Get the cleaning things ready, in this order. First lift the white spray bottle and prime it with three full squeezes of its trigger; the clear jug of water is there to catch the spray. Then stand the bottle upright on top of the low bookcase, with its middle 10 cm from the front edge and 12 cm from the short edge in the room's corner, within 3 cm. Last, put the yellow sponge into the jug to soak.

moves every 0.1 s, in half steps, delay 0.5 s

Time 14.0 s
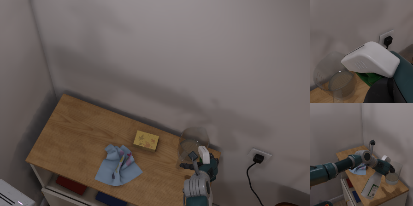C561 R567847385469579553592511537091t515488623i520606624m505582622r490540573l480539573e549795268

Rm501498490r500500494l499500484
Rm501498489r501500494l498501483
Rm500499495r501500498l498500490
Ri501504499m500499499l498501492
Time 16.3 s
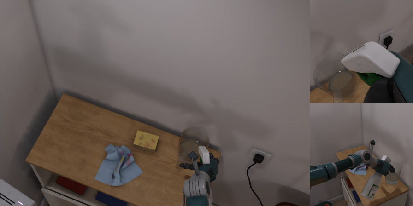C561 R567847385469579553592511537092t515488623i520606624m505583622r490541573l480539574e549795268

Rm501499487l497501482
Rm500499492r500501496l498501491
Ri501500500m500498494l498499491
Ri503500500m500501507
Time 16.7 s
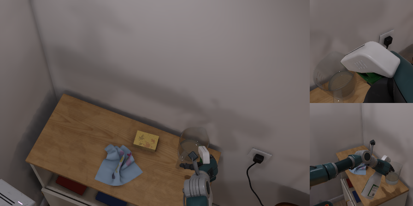C561 R567847385469579553592511537073t515488623i515605624m506545583r490541572l481539573e549795268

Ri506501500m499517530
Ri507501500m499547540r500500494
Rm501555529l498499487
Rm502536512r500499495
Rm502521501r500499494l499500486
Rr500500493l498500485
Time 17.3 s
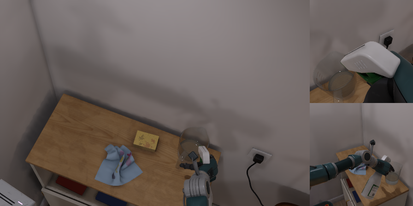C561 R567847385469579553592511537072t515488623i516605624m506545584r490541572l480539574e549795268

Rr500500492l498501484
Rr499500491l498501483
Rl498502482
Rt500501500r500501490l497502481
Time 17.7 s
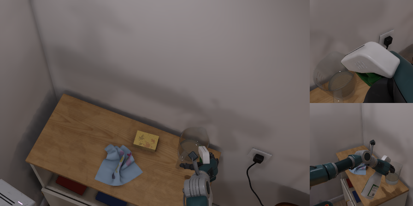C561 R567847385469579553592511537096t515488623i523606624m506598626r490540572l480539573e549795268

Rl497503480
Rr500502490l497502480
Rl497502479
Rt501501500r500502489
Rt501503500l496502478
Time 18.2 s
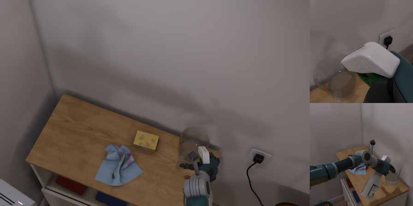C561 R567847385469579553592511537096t515488623i523606624m506606625r490540571l480539572e549795268

Rt501504501r500503488
hold
Rr500503487l496503479
Rt500502501l496502477
Rr499504486
Rl496503478
Rt500501500l496503477
Rr499504485l496503478
Rl497503477
Rl497503478
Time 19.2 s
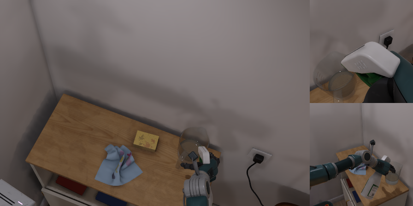C561 R567847385469579553592511537096t516491623i523606624m506607625r490540571l480538572e549795268

Rl497503477
Rr500504484l497504478
Rl497503477
Rl496504478
Rl496503477
Rr500503483l496504478
Rl496503477
Rl496504478
Rl496504477
R493490499497496499500l496504478
R476482502506488506500l497504477
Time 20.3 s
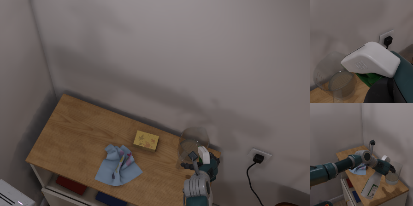C561 R567847385469579553592511537096t516492623i523606624m506607625r490539571l481537571e549795268

R455472505513480511500r500504482l496504478
R428466510518476513500l497504477
R407464518517476511500
R393466521515480510500l496504478
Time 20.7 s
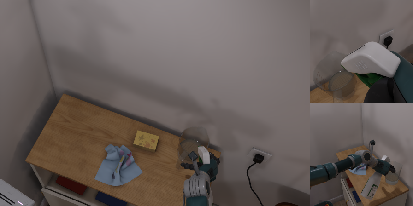C561 R567847385469579553592511538096t516492623i523606624m506607625r490539571l481537571e549795268

R391470522512484509500l496504477
R391474522509484509500r500503482
R391474522508484507500l496504478
R388476521507486505500e509498532
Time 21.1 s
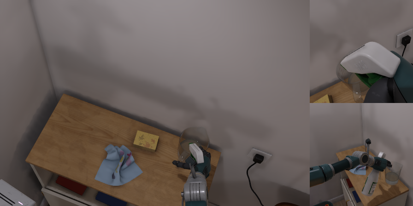C561 R555841387454567558584512552096t516492623i523606624m506607625r490539571l481537571e548795264

R388478521507488505500e511498535
R386480522508486507500e509502545
R386482522507486505500
R387482524507488505500l497505478
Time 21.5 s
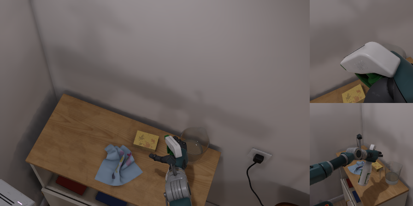C561 R532835392442556559576511564096t516492623i523606624m506607625r490538571l481536571e549795265

R386486522507488505500
R386488522509488504500
R386488522509488504500
R386490522509486504500e488554578
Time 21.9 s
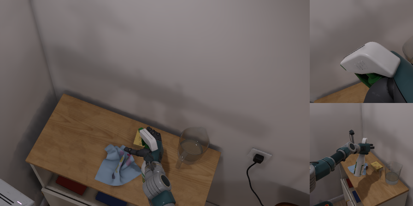C561 R509831397433546558568509573096t516492623i523606624m506607625r490538571l480536571e550796273

R386492522509486504500e477582574
R386496522510486506500r500504481e461612570
R386498522510486506500e439634564
R388500521512486505500e418642557
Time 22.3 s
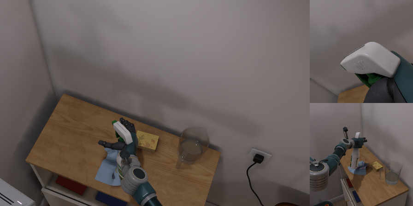C561 R485827402425537555561505579096t516492623i523606624m506607625r490538571l481537571e551801286

R391504522513486507500e400638547
R391512522515484510500e388624537
R394520523517482511500e391600526
R405532519519480510500e408572515
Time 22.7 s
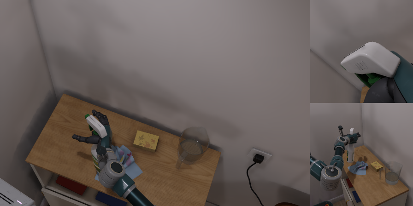C561 R464826407419528551553501585096t516492623i523606624m506607625r490538571l481537571e546820302

R424542515519478510500e434544509
R453542510516480507500e472516507
R477534504512486505500
R493518499l496505478
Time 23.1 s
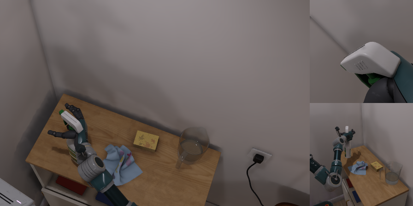C561 R438828413411514542542493591096t516492623i523606624m506607625r490538571l480536571e525851312

hold
hold
Rl497505478
hold
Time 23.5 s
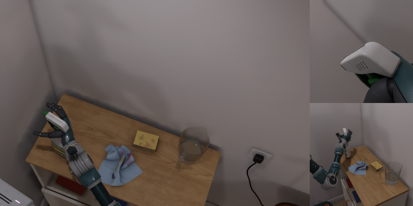C561 R424836416405501530530483594096t516492623i523606624m506607625r490538570l480536571e509863313

hold
R497504499
R498518501497500495500
R498522501496500493500e503498501
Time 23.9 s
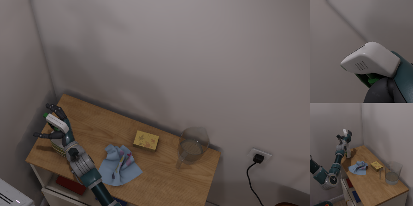C561 R424838415404500529529482594096t516492623i523606624m506607625r490538570l480536571e509862313

R497516499
R496506497
hold
hold
R500504500499500498500
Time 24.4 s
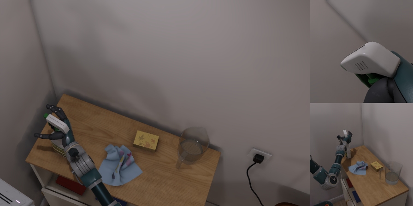C561 R424840416404501529528483594096t516492623i523606624m506607625r490538570l480536571e509862313

hold
hold
Rt499496500r500502496l498503490
Rr500502497
Ri499500500m499500500r500501511l498501497
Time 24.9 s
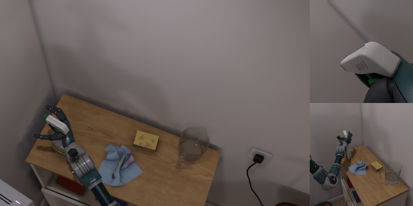C561 R424841416404502529528482594096t516492623i523606624m506607625r490538570l480536571e509862313

Ri498500500m498500500r499513535l498504517
Rm498500500r496546549l494529535
Rr497564537l492555531
Rr499553514l493557512
Rr500522500
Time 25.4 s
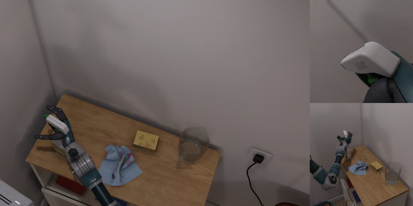C561 R424842416404503529528483594096t515489623i523606624m506607625r490539571l480538572e509862313

Rr500509499l499515494
R497502499t500502501l499506497
R501508497
R510514494
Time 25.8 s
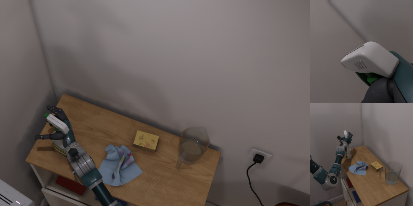C561 R424842416404504529528483594096t515486623i522606624m505607625r488566617l480554601e510862313

R527516492t500503501
R546510488
R572502481t499500500
R589498475502500499500t500499499
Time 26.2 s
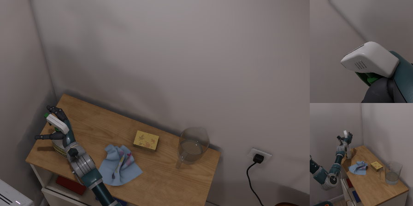C561 R424842416404504529528482594096t515487623i521606624m504607625r487606622l473603603e510862313

R591496474499500494500
R575496479496500489500t500499500
R550496488492502477500
R531496494490502466500
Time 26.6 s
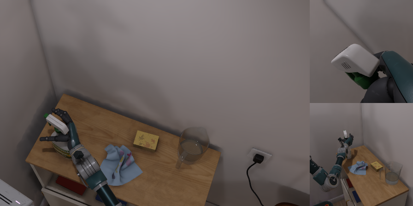C561 R430845414404503529528483594096t515489624i521606624m504607625r487607622l472604602e515859310

R525494500488502463500
R528498501488502461500e537432509
R533500502488502461500e533432509
R536500503488502461500e531430510
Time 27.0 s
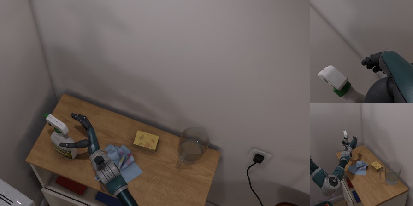C561 R447845410405506529528483594096t515489623i521606624m504607625r487607622l472604602e532846304

R540502505488504463500e526430513
R541504504488504463500e520436512
R542506506488504461500
R545506507488502461500
